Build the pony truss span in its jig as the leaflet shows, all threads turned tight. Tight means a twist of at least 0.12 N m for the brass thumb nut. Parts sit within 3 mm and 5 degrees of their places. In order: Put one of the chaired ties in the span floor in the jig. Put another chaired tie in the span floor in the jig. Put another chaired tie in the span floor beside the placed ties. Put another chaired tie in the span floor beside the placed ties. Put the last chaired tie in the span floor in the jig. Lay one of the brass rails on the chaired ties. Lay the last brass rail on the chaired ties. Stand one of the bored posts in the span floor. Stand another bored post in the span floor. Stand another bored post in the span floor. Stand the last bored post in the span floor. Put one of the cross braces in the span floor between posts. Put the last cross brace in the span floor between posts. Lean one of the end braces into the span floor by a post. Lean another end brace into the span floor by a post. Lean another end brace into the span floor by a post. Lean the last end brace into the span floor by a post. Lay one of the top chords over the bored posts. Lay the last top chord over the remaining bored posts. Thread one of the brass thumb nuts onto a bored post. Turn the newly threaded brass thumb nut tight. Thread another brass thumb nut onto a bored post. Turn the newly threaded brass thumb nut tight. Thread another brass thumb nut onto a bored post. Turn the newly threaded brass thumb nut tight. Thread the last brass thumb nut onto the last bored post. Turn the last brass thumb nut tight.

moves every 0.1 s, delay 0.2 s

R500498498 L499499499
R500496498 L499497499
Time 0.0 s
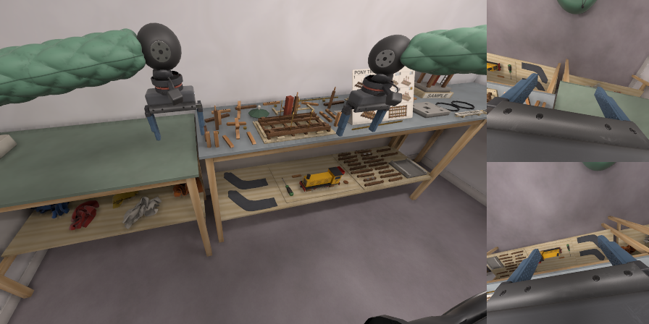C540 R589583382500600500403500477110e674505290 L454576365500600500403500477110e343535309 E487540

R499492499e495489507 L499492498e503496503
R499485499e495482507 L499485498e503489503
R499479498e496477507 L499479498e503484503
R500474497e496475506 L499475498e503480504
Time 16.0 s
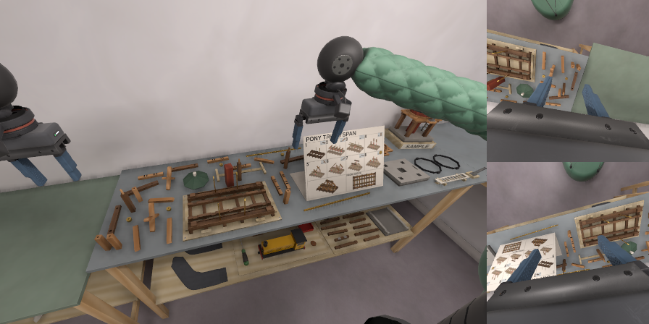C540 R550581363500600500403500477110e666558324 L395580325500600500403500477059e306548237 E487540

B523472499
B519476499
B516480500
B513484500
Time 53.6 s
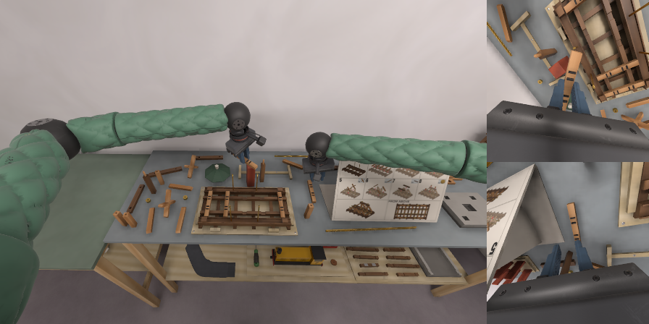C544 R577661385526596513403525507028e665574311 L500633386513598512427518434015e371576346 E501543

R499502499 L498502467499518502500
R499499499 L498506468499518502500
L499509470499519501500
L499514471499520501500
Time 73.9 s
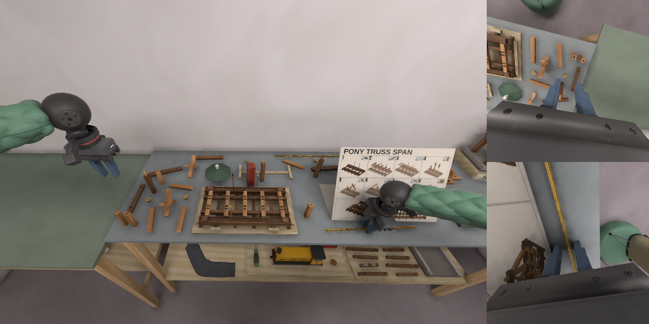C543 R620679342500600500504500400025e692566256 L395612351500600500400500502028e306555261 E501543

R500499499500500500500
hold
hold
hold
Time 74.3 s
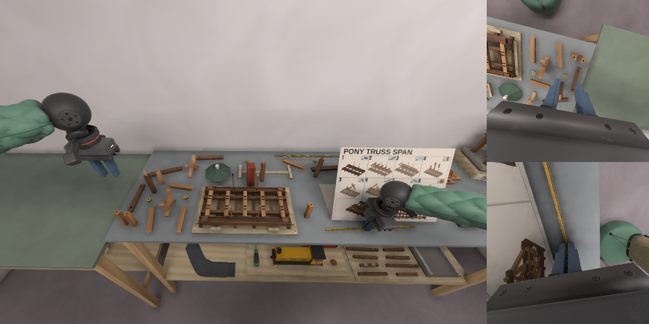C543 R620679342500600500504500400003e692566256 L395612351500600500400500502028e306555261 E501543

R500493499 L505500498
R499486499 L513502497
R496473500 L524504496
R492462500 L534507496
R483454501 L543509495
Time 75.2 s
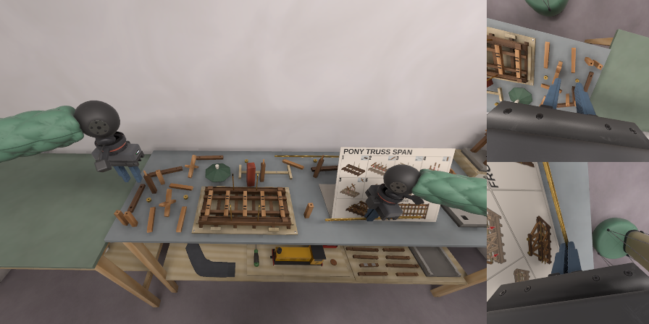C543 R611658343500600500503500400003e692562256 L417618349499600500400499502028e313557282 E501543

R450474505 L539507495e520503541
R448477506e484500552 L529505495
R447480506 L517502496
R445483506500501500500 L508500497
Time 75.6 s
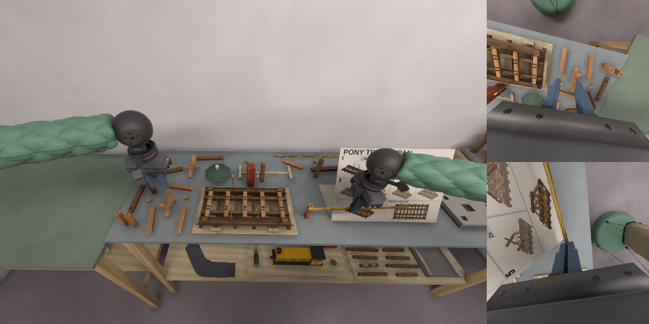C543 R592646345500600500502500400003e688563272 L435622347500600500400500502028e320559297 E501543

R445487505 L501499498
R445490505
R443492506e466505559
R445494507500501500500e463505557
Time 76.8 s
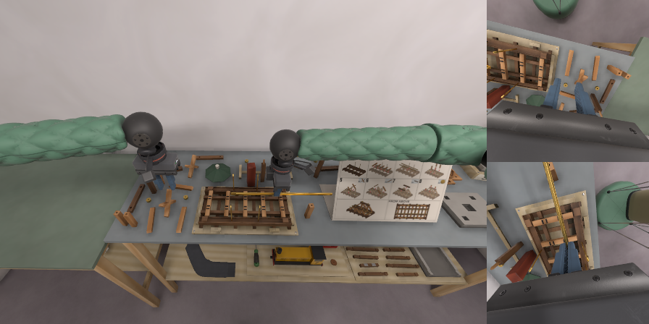C543 R523640354500600500500500400003e643570335 L438622346500600500400500502028e322559299 E501543

R453525505e452521527
R462531504e460524519
R471535502e467525513
R484532501
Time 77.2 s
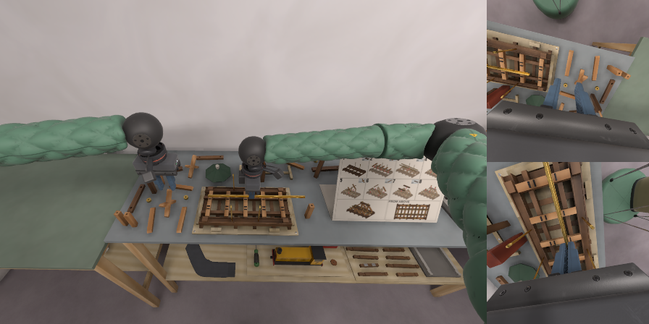C543 R502650356501600500499500400003e624577346 L439622346500600500400500502028e323559299 E501543

R495524500
R500515500
R501509498
R501504499
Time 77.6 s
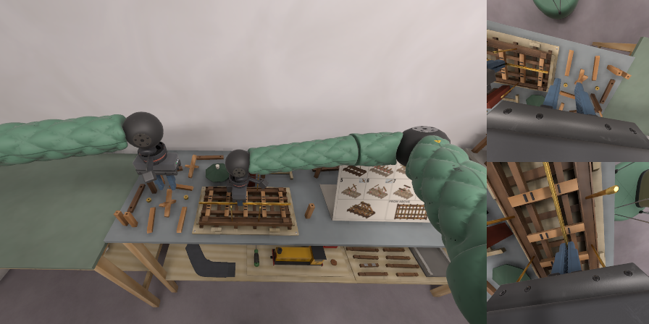C543 R496663357501600500499500400003e619584347 L439622346500600500400500502028e323559299 E501543

R501503499
hold
R501500499
hold
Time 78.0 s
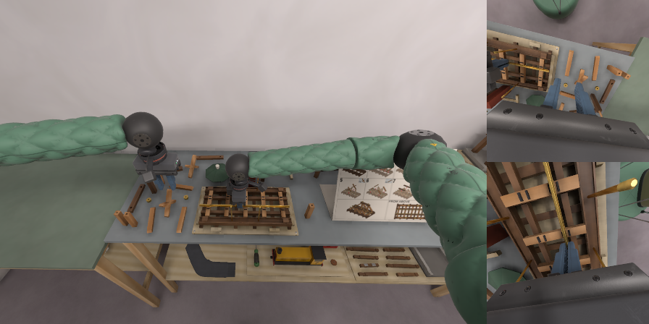C543 R496665357500600500499500400003e619585347 L439622346500600500400500502028e322559299 E501543

hold
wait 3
R502498499
hold
hold
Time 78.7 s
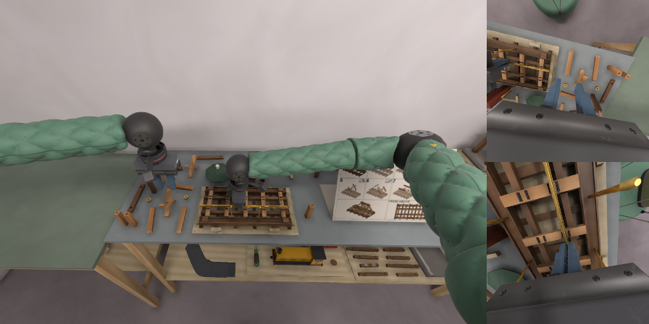C543 R496665357500600500499500400003e619585347 L439622346500600500400500502028e323559299 E501543

hold
R502500498
R504501497
R503502498
R502501499
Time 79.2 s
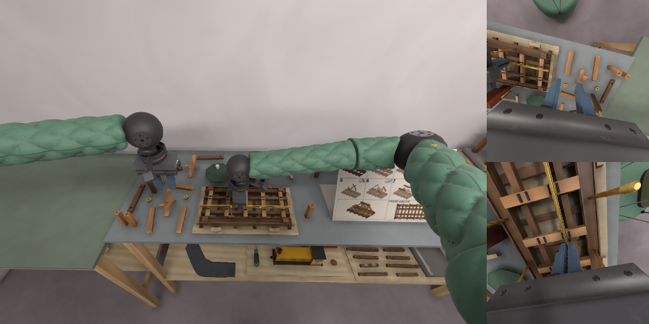C543 R497666357500600500499500400003e620586346 L439622346500600500400500502028e323559299 E501543

R501501498
R501500497
hold
R501499499
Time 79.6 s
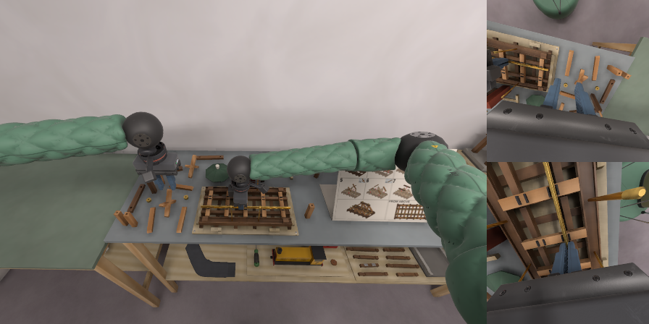C543 R497667357500600500499500400003e620586346 L439622346500600500400500502028e322559299 E501543

hold
R501500500500501500500
hold
R500500499500500500500
hold
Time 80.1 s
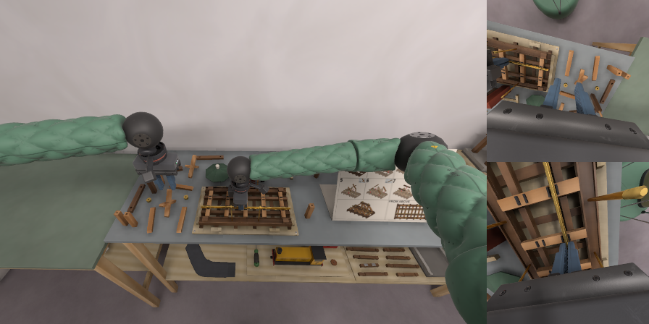C543 R497667357500600500498500400003e620587346 L439622346500600500400500502028e322559299 E501543

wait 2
R501500499500500500516
hold
R501499499
hold
R501494499
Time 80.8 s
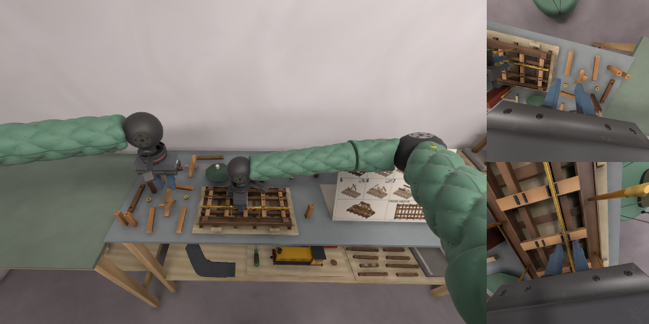C543 R497668357500600500498500400019e620587346 L439622346500600500400500502028e323559299 E501543

R501488498
R503476500
R506462504e505477503
R513454511501500500500
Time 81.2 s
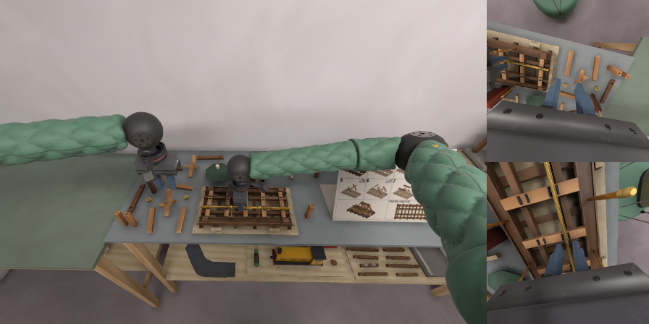C543 R497663357501600500498500400019e620584346 L439622346500600500400500502028e323559299 E501543

R521452519502500500500
R528458525502500500500
R532464530502500500500
R537471535502500500500
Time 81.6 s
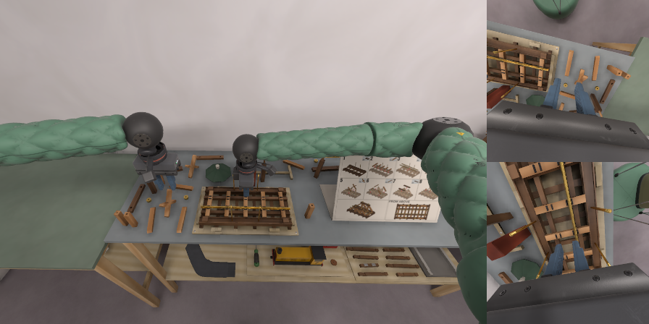C543 R505645364500600502498502400019e628572345 L439622346500600500400500502028e323559299 E501543

R538477536503500500500
R539482537503500500500e521486487
R541485539503500500500
R541489539503500500500
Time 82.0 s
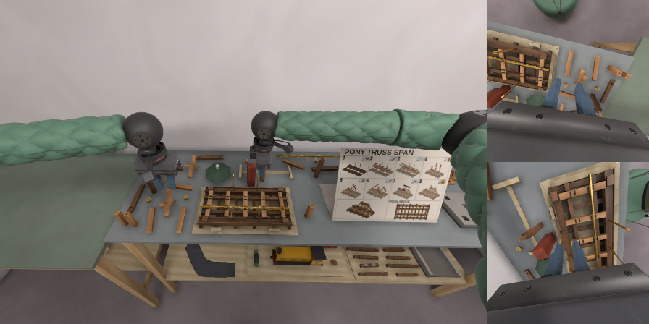C543 R520634380500600506498506400019e639565338 L439622346500600500400500502028e322559299 E501543

R542492540504500500500
R542494539504500500500
R541497539503500500500e511497491
R542499540503500499500
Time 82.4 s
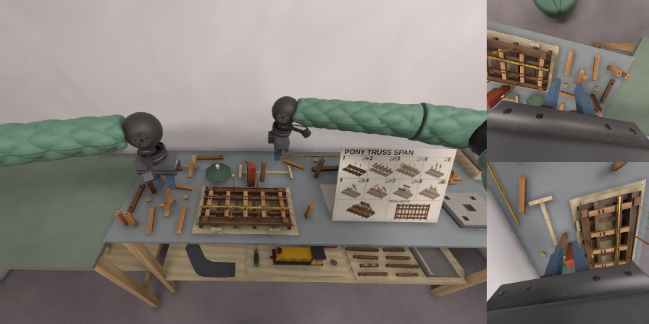C543 R537631397500599510498510401019e648562332 L439622346500600500400500502028e322559299 E501543

R542501540504500499500
R541504538504500500500
R541506538503500500500
R541509538503500500500e500504500
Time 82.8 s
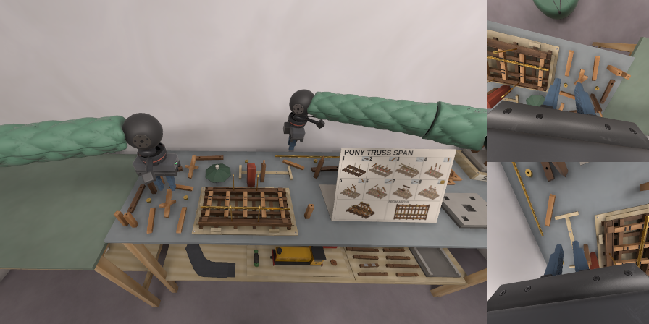C543 R554633415500599514499514401019e652562327 L438623346500600500400500502028e322559298 E501543

R541511539504500500500
R540514538504500500500
R539519537503500500500
R535526532503500500500
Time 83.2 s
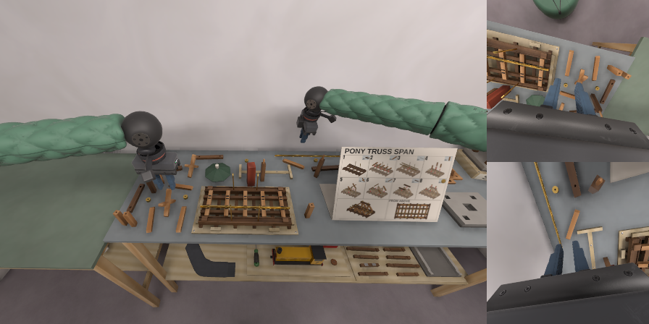C543 R571637431500598518499518402019e653563326 L438621346500600500400500502028e322559298 E501543

R528533526503500500500e488517509
R518532517
R508525507
R501515500
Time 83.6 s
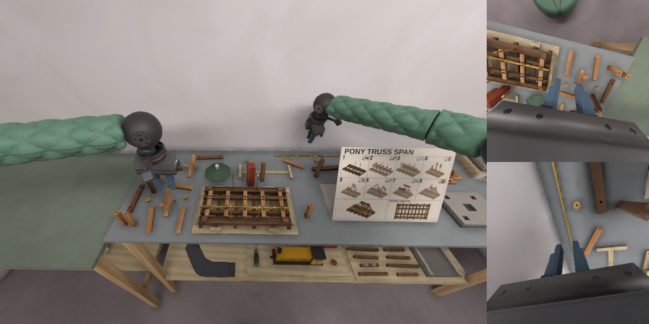C543 R583650443500598521499521402019e651569327 L438622346500600500400500502028e321559298 E501543

R499506498
R499501498
hold
hold
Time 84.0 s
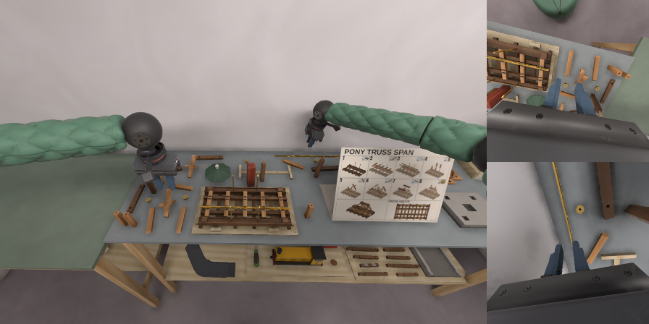C543 R583655443500598521499521402019e651571327 L438622345500600500400500502028e321559298 E501543

hold
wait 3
R499498498
hold
R500499499
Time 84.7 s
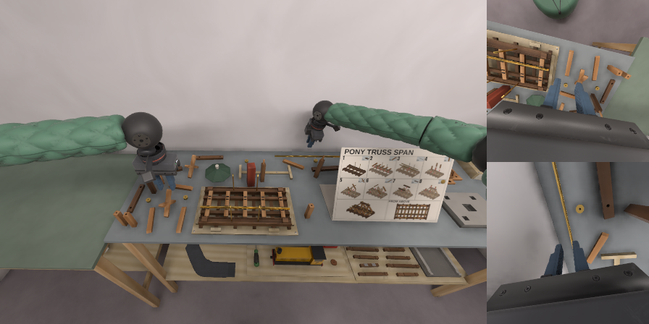C543 R583655443500598521499521402019e651571327 L438622345500600500400500502028e321559298 E501543

hold
hold
R500498499e491489510
Re490477512
Re488472514
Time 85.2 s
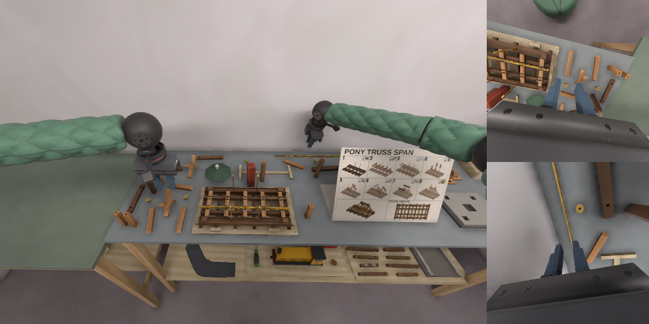C543 R583655443500598521499521402019e651570328 L438622346500600500400500502028e321559298 E501543

Re488474512
Re486473514 Le503499505
Re484473514 Le503500505
Re482473514
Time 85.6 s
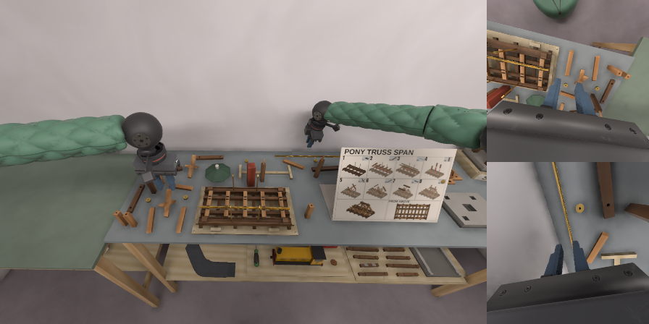C543 R583655443500598522499522402019e648557331 L438623345500600500400500502028e322559298 E501543

Re481473514
Re479477515
Re478475514
Re476477515
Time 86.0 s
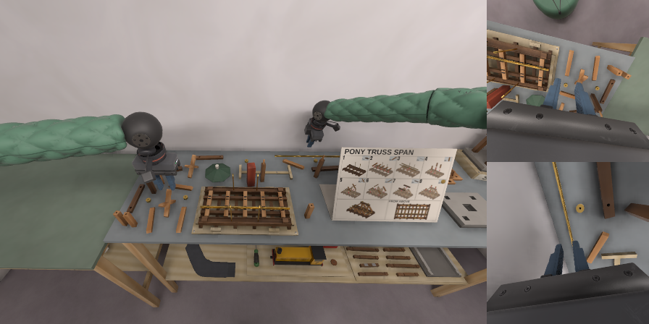C543 R583655443500598522499522402019e643543334 L438622345500600500400500502028e322558298 E501543

Re476480514
Re473480515
Re472479514
hold
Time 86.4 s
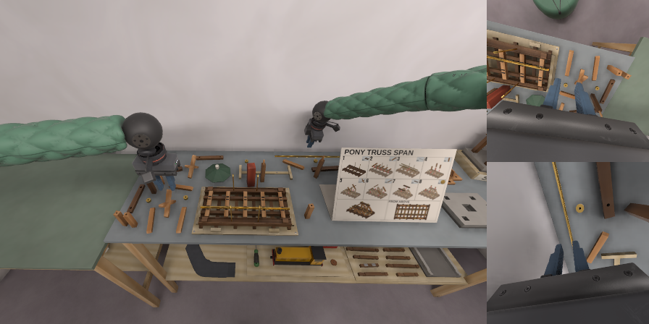C543 R583655443500598522499522402019e636530338 L438622345500600500400500502028e322559298 E501543

hold
hold
hold
R501504498
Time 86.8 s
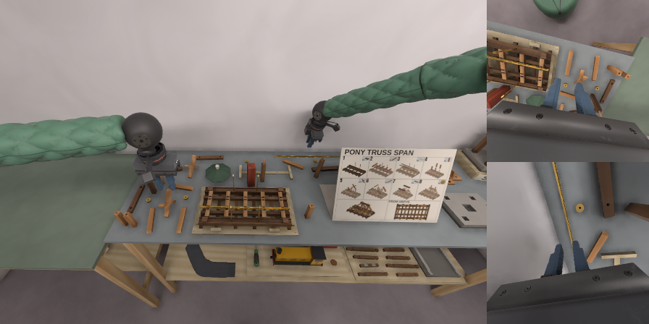C543 R583655443500598522499522402019e632526339 L438622345500600500400500502028e322559298 E501543

R501508498e496518507
R500510499e498522506
R501508499e500523505
R501506498e501520503
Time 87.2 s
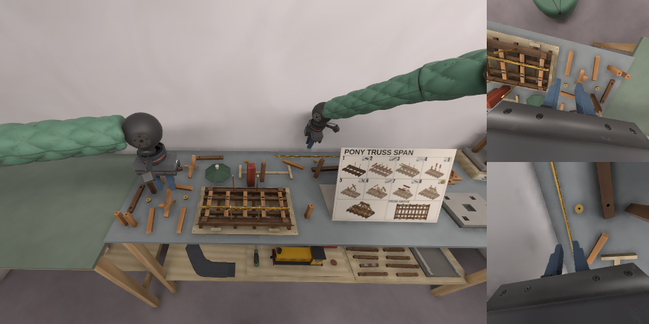C543 R583657443500598521499521402019e632529340 L438622345500600500400500502028e322559298 E501543

R501502499e500517503
Re498515504
hold
hold
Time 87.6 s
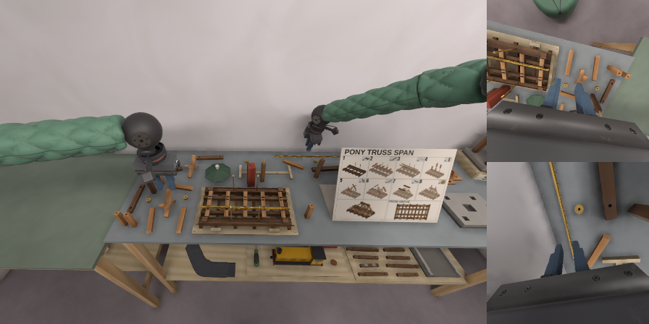C543 R583660443500598521499521402019e634533339 L438622345500600500400500502028e322559298 E501543

hold
R501499492e503512500
R501500485e512518495
R501501474e521524489
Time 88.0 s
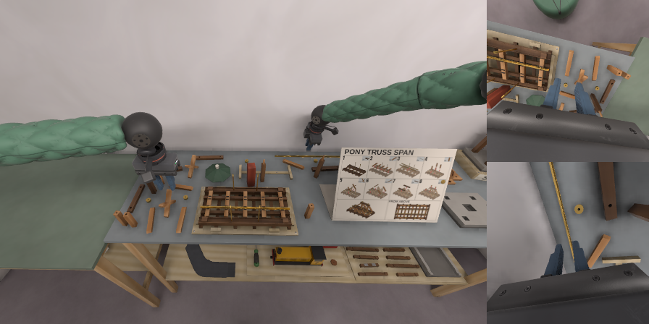C543 R583660443500598521499521402019e636534338 L438622345500600500400500502028e322558298 E501543

R501503469e524524485
R502507475500501500500e516526491
R501509491e504525500
R500516511e494535508
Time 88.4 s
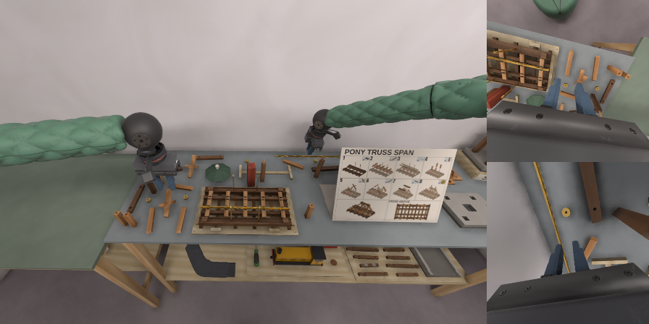C543 R583661433500598522499522402019e646541332 L438622345500600500400500502028e321558298 E501543

R500519527
R500520534
R500517534501500500500
R501518522
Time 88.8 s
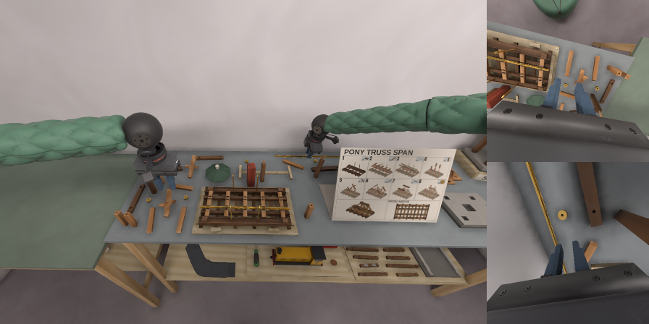C543 R583668439500598521498521402019e642552336 L438622346500600500400500502028e321559299 E501543

R501517508
R501514500
R501507499
R501503499
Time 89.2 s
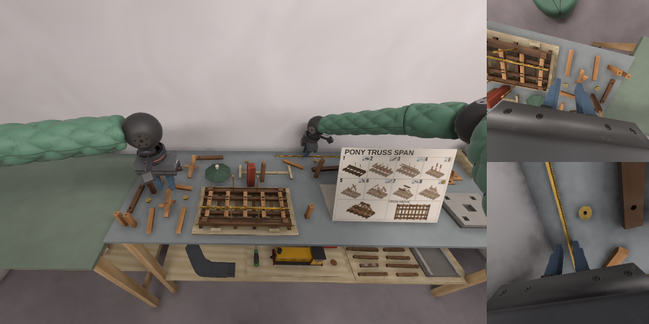C544 R583677447500598521498521402019e638559338 L438622345500600500400500502028e322558297 E501543

R500501499
hold
R500499499500500500481
hold
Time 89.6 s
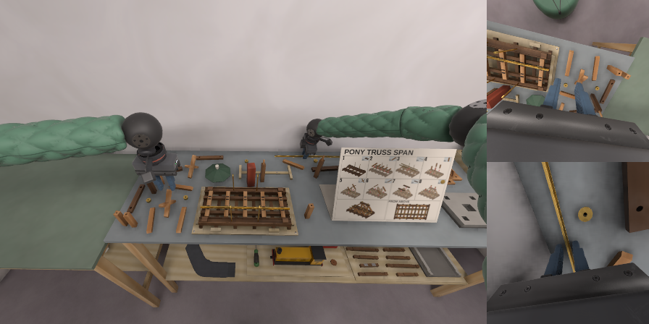C543 R583679447500598522498522402019e637560339 L438622345500600500400500502028e322559298 E501543

hold
hold
hold
hold
hold
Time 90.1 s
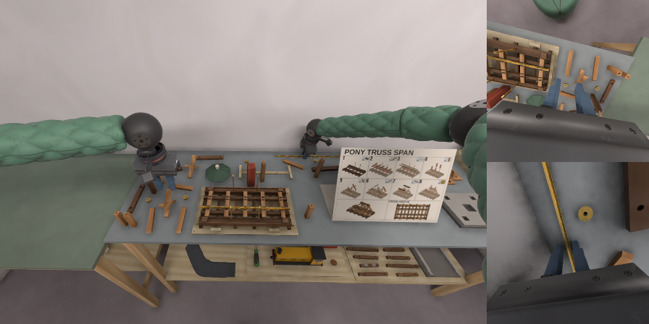C543 R583679447500598522498522402013e637560339 L438622345500600500400500502028e322559298 E501543

hold
hold
hold
R501493498 L497503499
R501486497 L491509499
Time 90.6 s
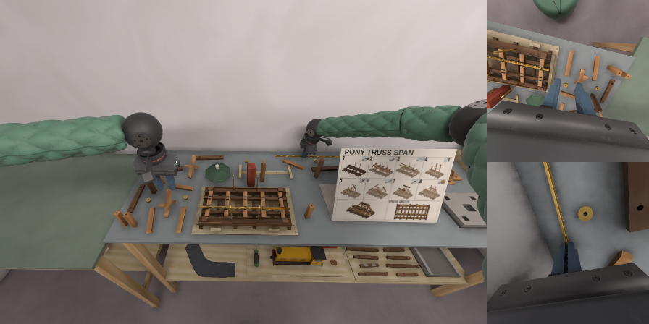C543 R583678447501598522498522402003e637560339 L438622345500600500400500502028e322559298 E501543

R498475487e503490499 L481517499
R494466475e509480494 L473524498
R488459468499500500500 L470528498
R483456465 L470528499
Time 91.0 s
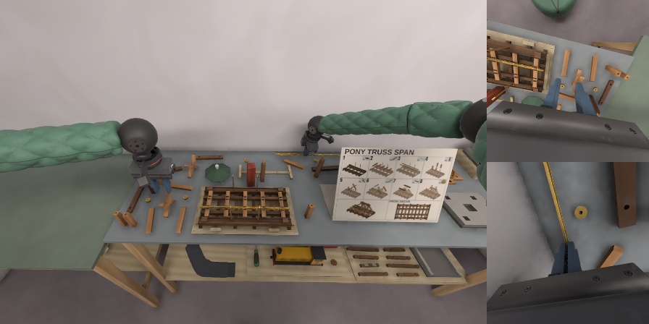C544 R582669442500598522498522402003e642552336 L431629345500600500400500502028e318560290 E501543

R477461464498500500500e505481495 L477522500
R474464465497500500500e500479498 L487513500
R470467464497500500500 L495506500
R469470463497500500500
